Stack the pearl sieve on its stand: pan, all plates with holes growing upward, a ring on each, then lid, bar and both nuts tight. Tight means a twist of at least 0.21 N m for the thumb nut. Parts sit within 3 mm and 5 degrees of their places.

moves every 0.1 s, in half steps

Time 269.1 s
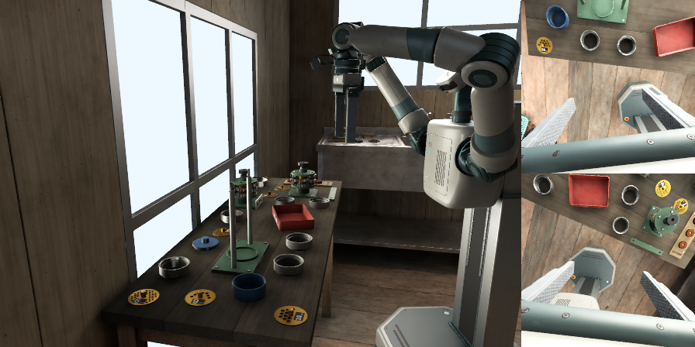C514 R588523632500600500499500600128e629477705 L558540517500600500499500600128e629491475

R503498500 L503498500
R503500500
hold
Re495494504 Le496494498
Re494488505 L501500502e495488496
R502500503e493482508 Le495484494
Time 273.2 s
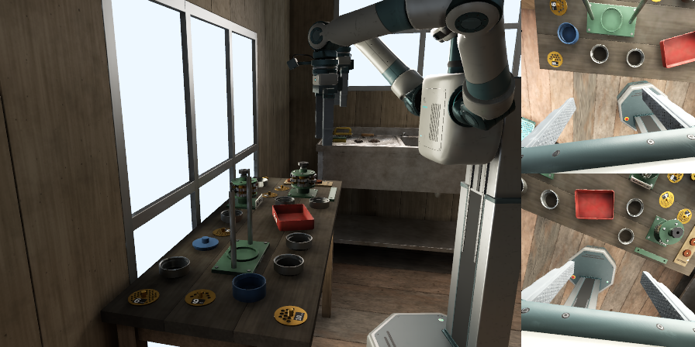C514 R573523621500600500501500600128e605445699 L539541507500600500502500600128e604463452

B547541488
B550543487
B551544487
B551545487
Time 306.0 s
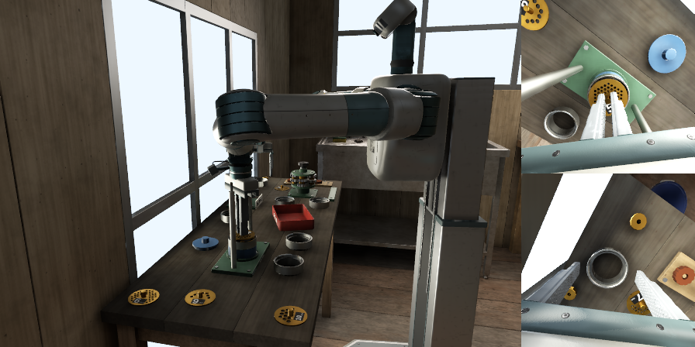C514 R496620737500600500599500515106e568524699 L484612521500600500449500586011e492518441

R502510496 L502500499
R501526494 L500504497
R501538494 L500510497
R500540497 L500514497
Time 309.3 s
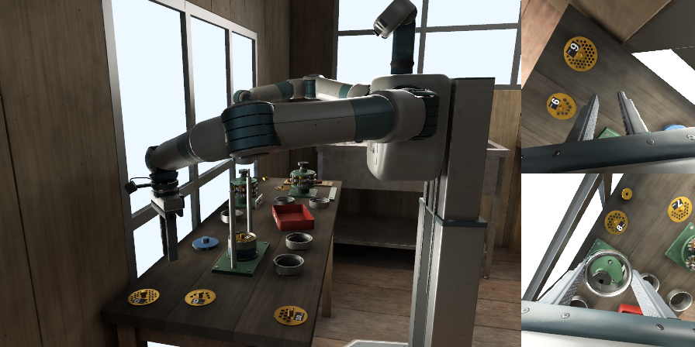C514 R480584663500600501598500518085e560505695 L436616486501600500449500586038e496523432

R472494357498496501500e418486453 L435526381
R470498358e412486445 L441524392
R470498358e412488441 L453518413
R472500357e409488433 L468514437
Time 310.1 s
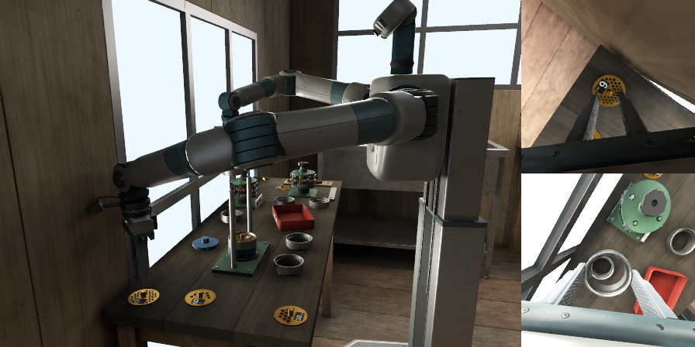C514 R470586616501600500598499521085e533501675 L425621466500600500449500586038e498527429

R470508358
R470506358500498503500e418502399
R473508359e423504395
R471506360500496503500e427506390
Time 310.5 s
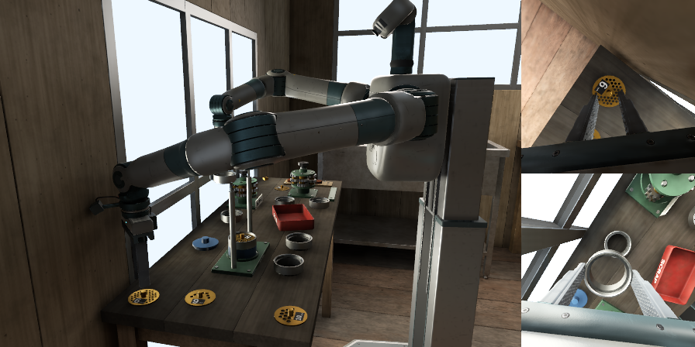C514 R464587592500600501598500522085e519501659 L425621466500600500449500586038e498527429

R471506360e431506382
R471508360
R474508360498498501500
R474508360498498501500
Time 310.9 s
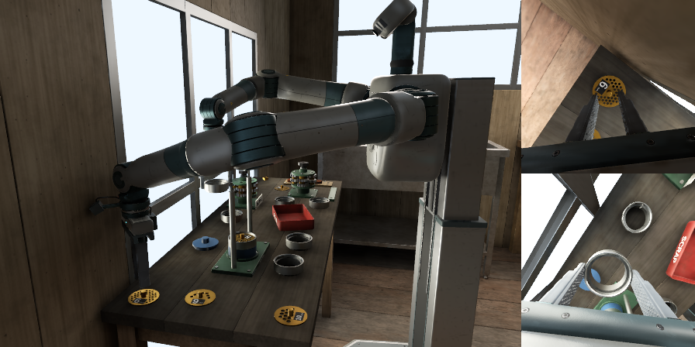C514 R460589572500600501597499523085e508502639 L425621466500600500449500586038e498527429

R481506360
R491508360498498501500
R516508364498496501500
R541508370e481506400
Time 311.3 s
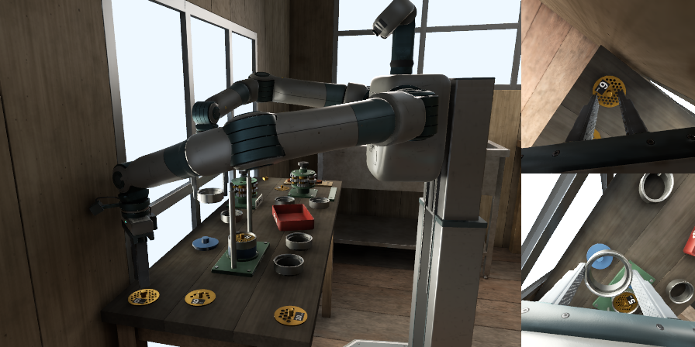C514 R459591545501600500597499525085e502505619 L425621466500600500449500586038e498527429

R572506385
R594510398498498501500
R603524414
R600544427500498500500
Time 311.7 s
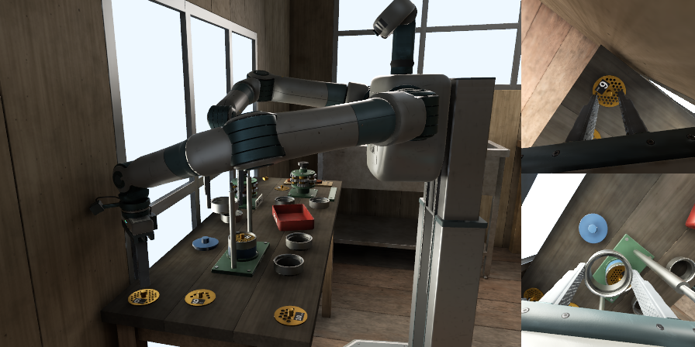C514 R473594528499600500597501526085e500504607 L425621466500600500449500586038e498527429

R588568440
R570584453
R547580470499498498500
R528562487
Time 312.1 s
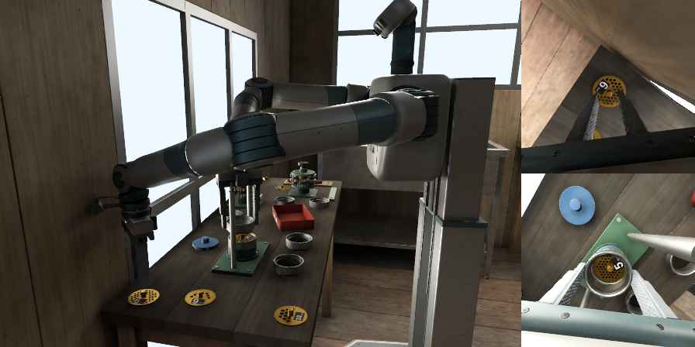C514 R484607521500600500596500527085e499510600 L425621466500600500449500586038e498527429

R514536495
R506514501
hold
hold
hold
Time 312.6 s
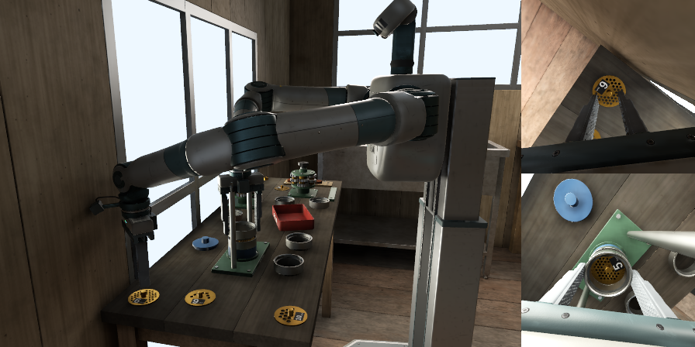C514 R484610520500600500596500527085e499513599 L425621466500600500449500586038e498527429

hold
R502498503
R502498506 L504496505
R503498508
hold
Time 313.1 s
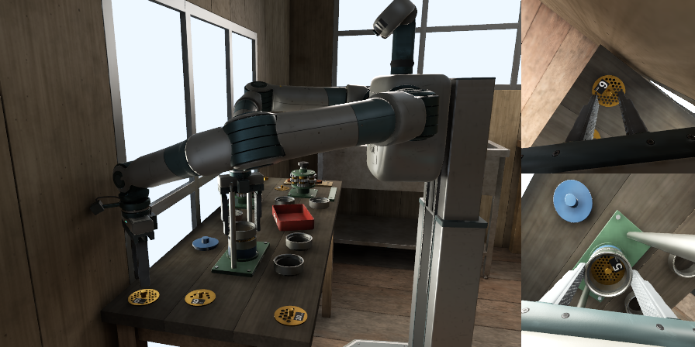C514 R484610521500600500596500527085e499513600 L425621466500600500449500586038e498527429

hold
hold
L503500500
R503500500 L501512502
R503502500 L502528503
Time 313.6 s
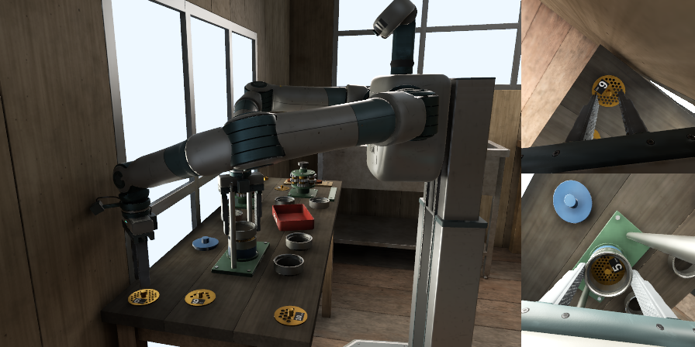C514 R484610521500600500596500527085e499513600 L425621466500600500449500586038e497527429

R503506500 L502542503
R501510502 L502546503
R501510502 L501536502
R503508500 L501526502
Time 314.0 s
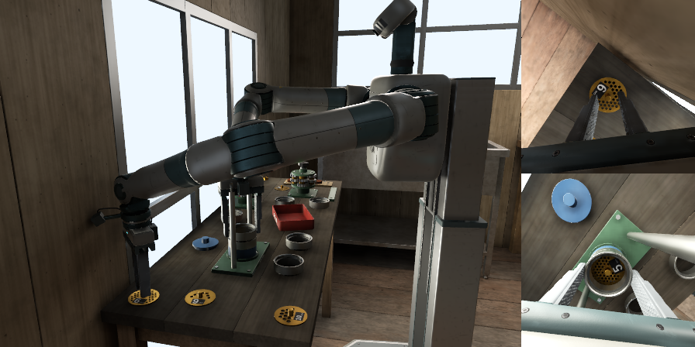C514 R484612521500600500596500527085e499515600 L425628467500600500449500586038e497532431

R503504500 L503512500
hold
hold
hold
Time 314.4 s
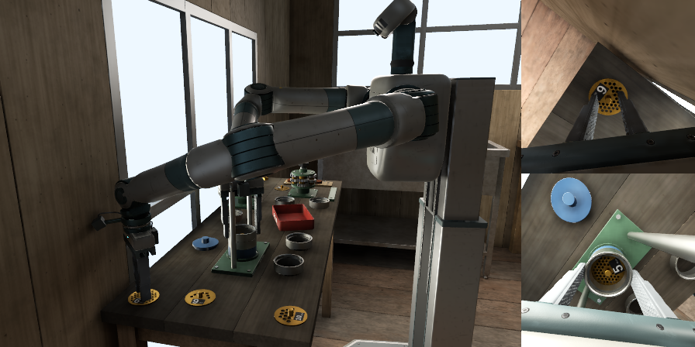C514 R484613521500600500596500527085e499515599 L425630467500600500449500586038e497533431

R503500500500500500515 L501498502500500500462
hold
hold
hold
R502488503e500490497 L505488504
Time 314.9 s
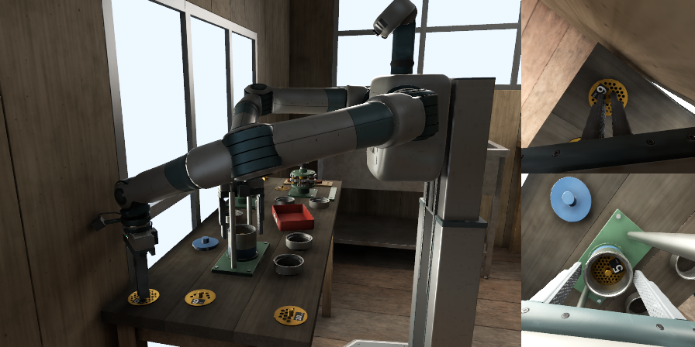C514 R484613521501600500596499527100e499515599 L424630467500600500449500586011e497533431

R502470503 L507472510
R506442505 L517456527
R516410508 L535446554
R535396517 L552442581
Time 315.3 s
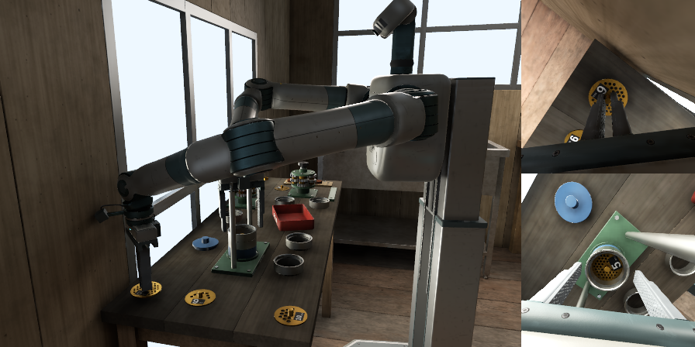C514 R485606521500600500596500527100e499509600 L426625470500600500449500586011e497530430

R557396527 L563444603e493462510
R582420541 L569446613
R602450554500500500500 L572448618
R613476569 L572450618
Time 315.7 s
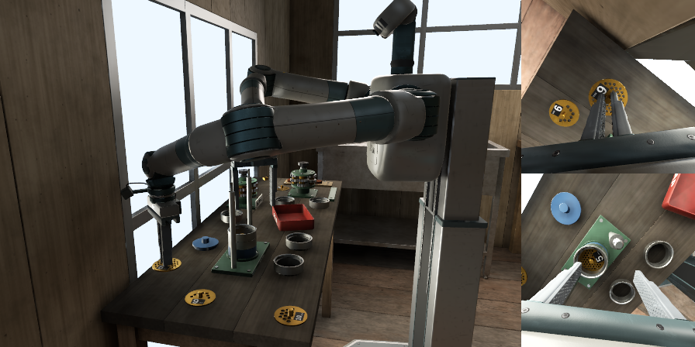C514 R496591527500600500596500527100e501498608 L437617488500600500449500586011e496523432

R614490580e516472565 L572450618
R597496598 L574450617
R571498617 L575450616
R539500628 L582450611e479472553
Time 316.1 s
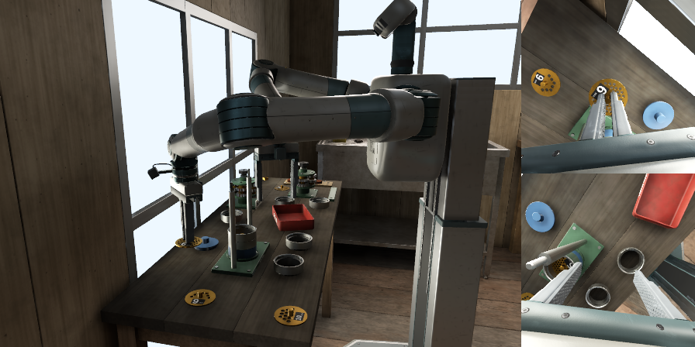C514 R512590542499600500596501527100e504493621 L449609507500600500449500586011e493518438

R512500631 L590452605e482466550
R497500614 L603458583
R492500588 L622474554
R496498555 L629484524
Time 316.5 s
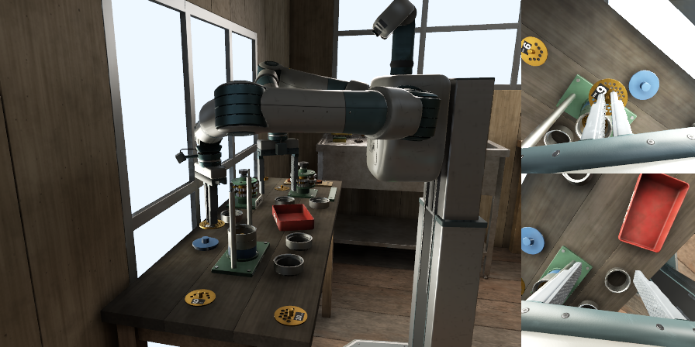C514 R513590561500600499596500527100e511494641 L465602522499600500449500586011e491513444

L628498498
R500500510 L604508486
Re500496500 L571522485
L540524490
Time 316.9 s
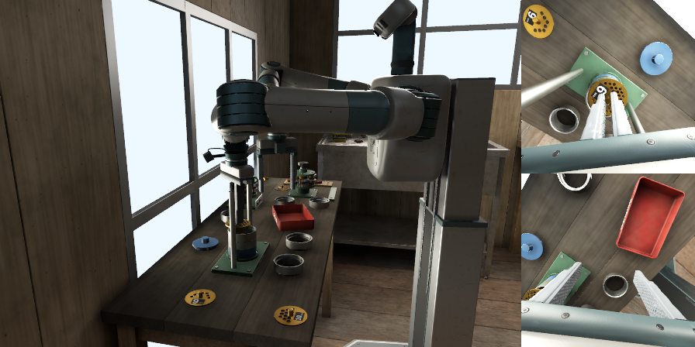C514 R512590564500600500596500527100e512494644 L482603521500600500449500586011e492513440

hold
hold
hold
hold
hold
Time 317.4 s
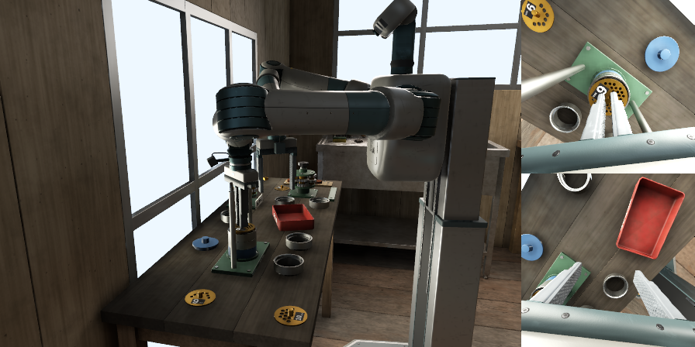C514 R512590565500600500596500527100e512493644 L485606521500600500449500586011e492515440

hold
R502498499
L502498499
R503498498
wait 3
L501498502
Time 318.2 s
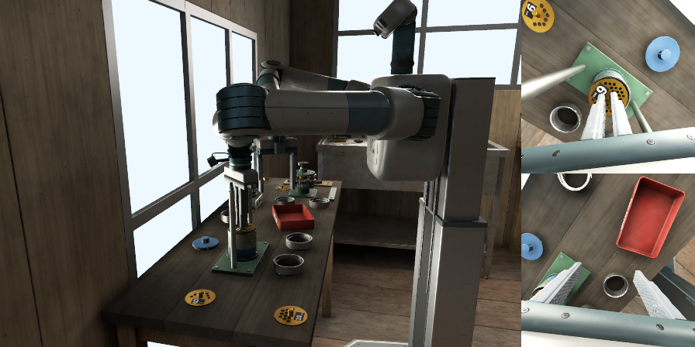C514 R512590564500600500596500527100e512493644 L484606521500600500449500586011e492515440

L501498504
L501502504
L501504502
L503510500
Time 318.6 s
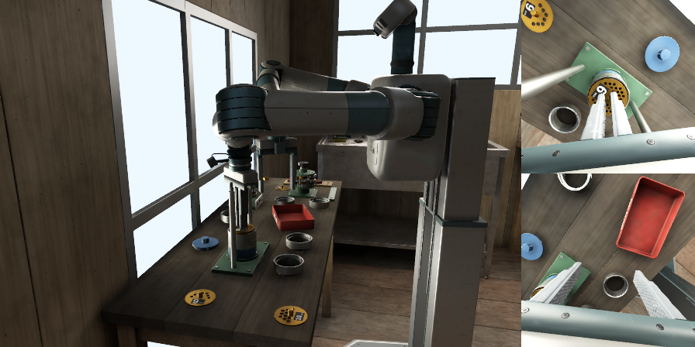C514 R512590564500600500596500527100e512493644 L484606521500600500449500586011e492515440

L503514500
L503514500
L501512502
hold
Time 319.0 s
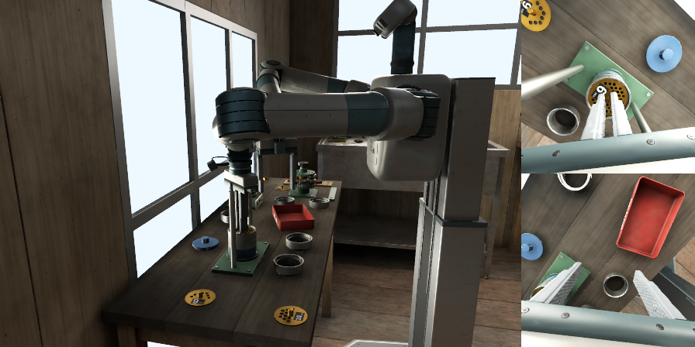C514 R512590564500600500596500527100e512493644 L484609521500600500449500586011e492517440

L502504499500500500517
L502500499
hold
hold
R500498503 L503496500
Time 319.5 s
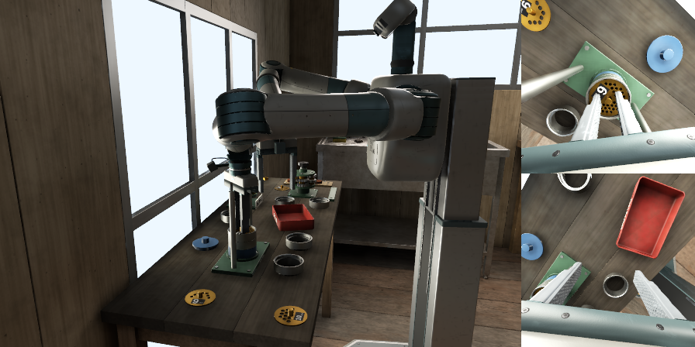C514 R512590564500600500596500527100e512493644 L484609521501600500449500586028e492517440

R496496518 L503478500
R490494540 L507456502
R481488576 L522426503e505450496
R471484606 L545408507
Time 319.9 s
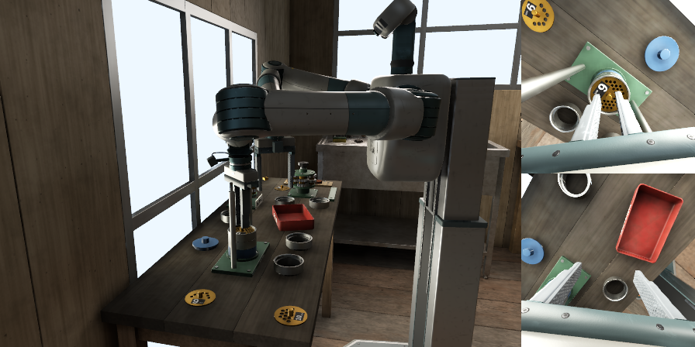C514 R510590569500600500596500527100e515493649 L485604521501600500449500586028e492514440

R465480628e576500613 L575414514
R462480637e585504616 L602438524
R462480640e588506606 L609464544
R462480637e588510596 L601480563
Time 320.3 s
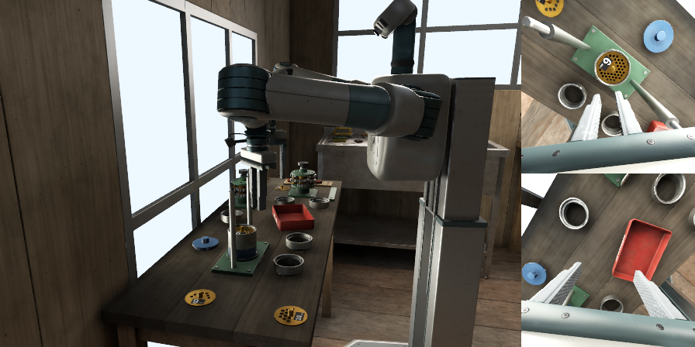C514 R504587591500600499596500527100e529494669 L499592525500600500449500586028e492505443

R462480634e583510583 L573486565
R465482625e575510569 L548492554
R472484600 L525496534500500500500
R481486569
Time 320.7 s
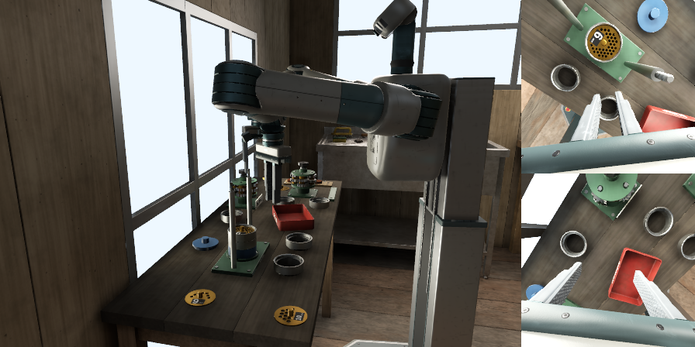C514 R498584612500600499596500527100e542495682 L509591535500600500449500586028e489503455

R490492537 L505498504
hold
hold
hold
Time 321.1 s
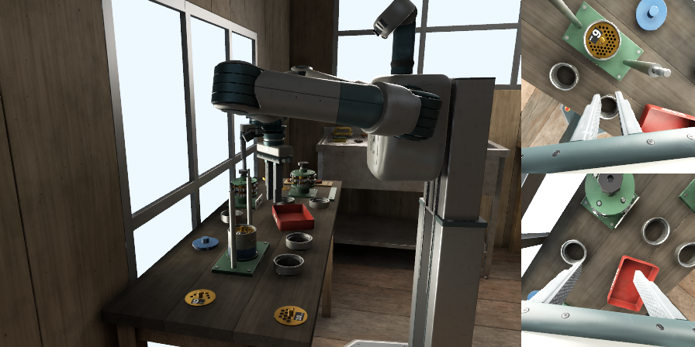C514 R496583617500600500596500527100e545496684 L509591535500600500449500586028e489503456

R502498499
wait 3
R501496494 L501498494
hold
hold
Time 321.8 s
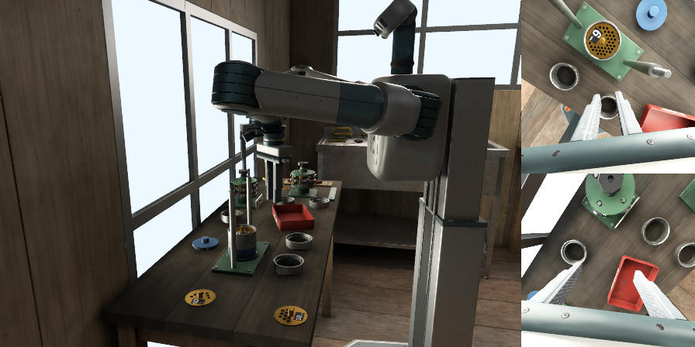C514 R496583617500600500596500527100e545496684 L509590535500600500449500586028e489503455

hold
hold
B499500500
B491501497
B476504492
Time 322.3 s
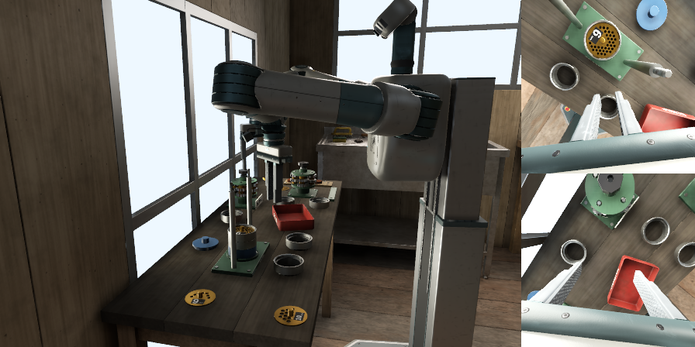C514 R497583617501600500596500527100e547496684 L509591535500600500449500586028e490503455

B461506487
B454507485
B456507486
B467505490
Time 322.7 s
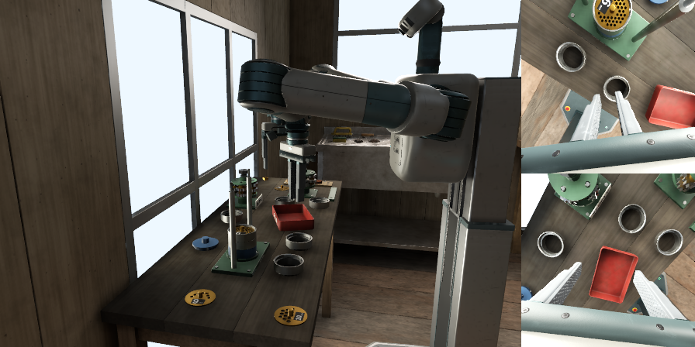C514 R520582617499600500597501523100e570496682 L529590534499600500453500588028e504503455

B484502495
hold
hold
hold
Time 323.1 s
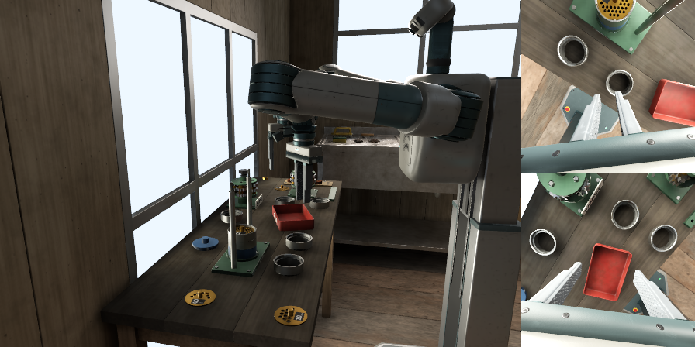C514 R522584617500600500597500522100e575496680 L530591534500600500454500589028e507504455

hold
hold
hold
hold
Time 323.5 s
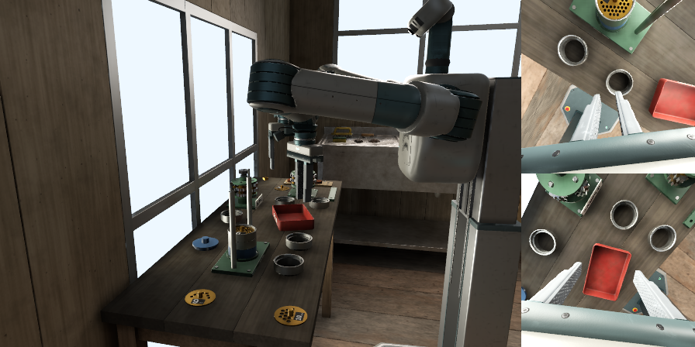C514 R523582617500600500597500522100e575496681 L532590534500600500454500589028e507503455

L497502500
hold
hold
hold
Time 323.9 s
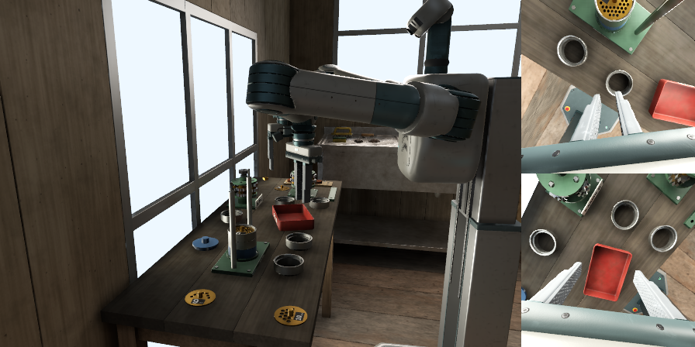C514 R522583617500600500597500522100e575496681 L531591534500600500454500589028e507503455

R505500516 L502516503
R502506540 L500538510500498500500
R502512578 L495574521500496500500
R502518608500498500500 L495602531500494500500
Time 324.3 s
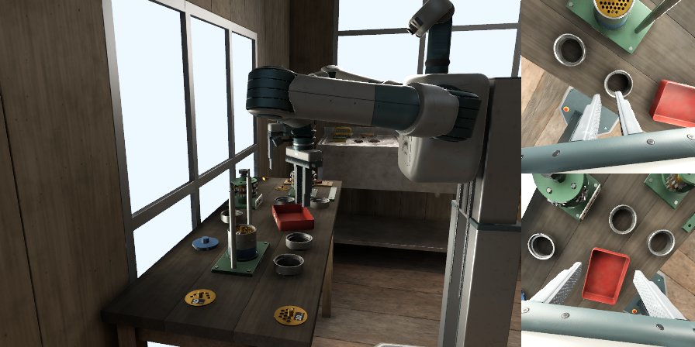C514 R523584622500600500597500522100e579498684 L531596536500600500453500588028e506507458

R504520631e576530546 L496620535500494500500e490588547
R508522638501498502460e578530542 L495618534501494502540e489586545
R507522641501498502460e574528537 L496596525501494502540e493570535
R506522640501498502460 L499568516501496502540
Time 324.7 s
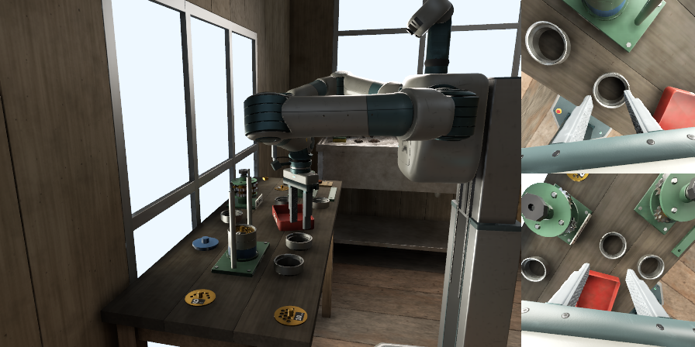C514 R523588645500600499597500524060e593503691 L530615542500600499450501586068e504521465

R504522641503498500478 L500538507501498502538
R504522641503498500500
R506520642
R506520642500498500500e539520513 L502500499
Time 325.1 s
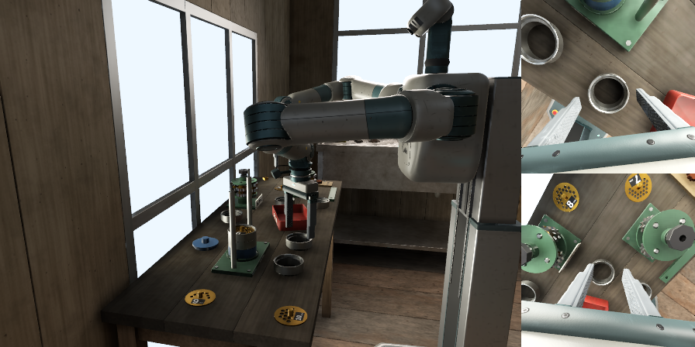C514 R523592668500600500597500525040e603508696 L530620543500600500449500586106e504525467

R506522642e526516508
R504522641503498500500e516514505
R505524638503498500500e507512502
R506530632
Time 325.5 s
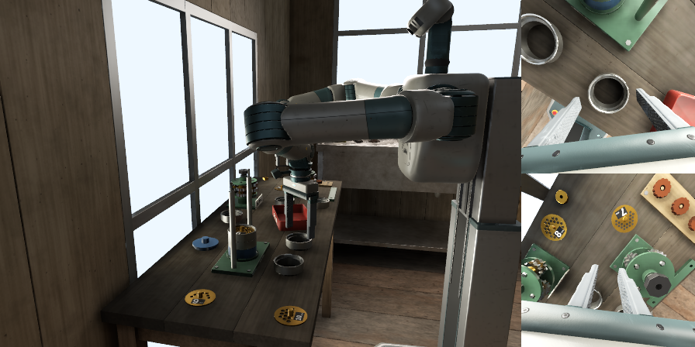C514 R524596692500600499597500526038e607511697 L530620543500600500449500586106e504525467

R505554618503498500500
R503578599503498500500
R503598582
R502602570
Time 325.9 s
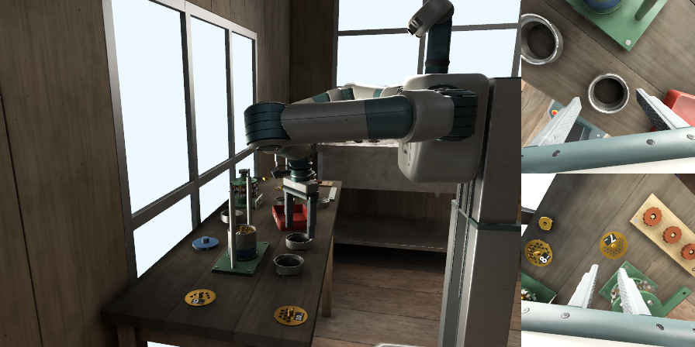C514 R524607711500600499596500527038e605515697 L530620543500600500449500586106e504525467

R502586553
R503560538
R501532519
hold
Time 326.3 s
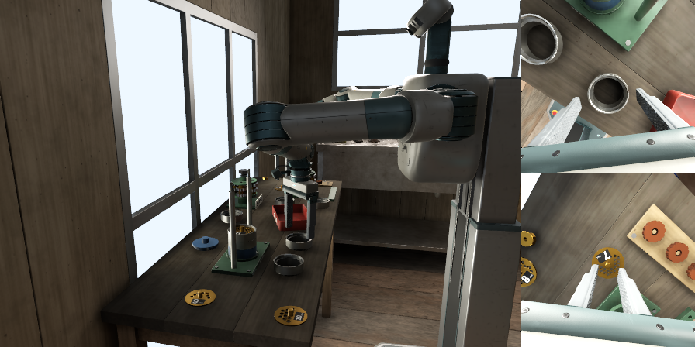C514 R524619718500600500596500527038e601520696 L530620543500600500449500586106e504525467

hold
hold
hold
L499514498
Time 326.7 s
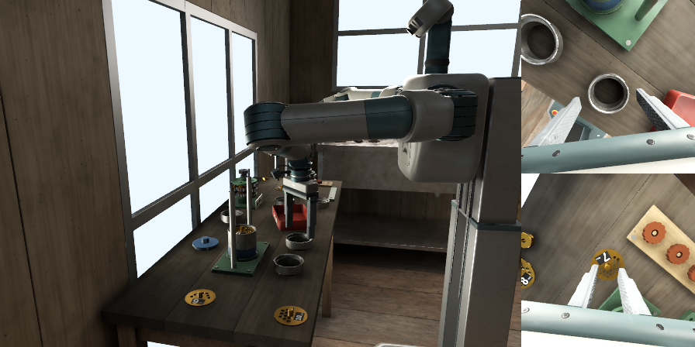C514 R524620719500600500596500527038e601521696 L530620543500600500449500586106e504525466

L499528498
L500540497
L500542497
L500536497
